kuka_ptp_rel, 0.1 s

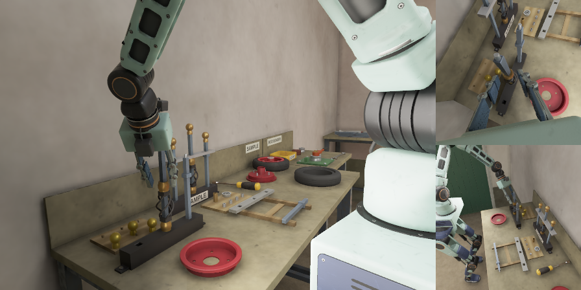R joints -68 36 -49 111 -11 32 80, 536 108 185, 40 -40 -82, -69 -72 1, 46. Torso joints 392. Base. Camera -63 459 369, 73 -67 -15, -68 -74 -3

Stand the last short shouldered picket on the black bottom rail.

PTP_REL {A1 -0.82, A2 -2.76, A3 -0.75, A4 2.13, A5 -0.03, A6 0.27, A7 0.08}
GRIP(27.2)
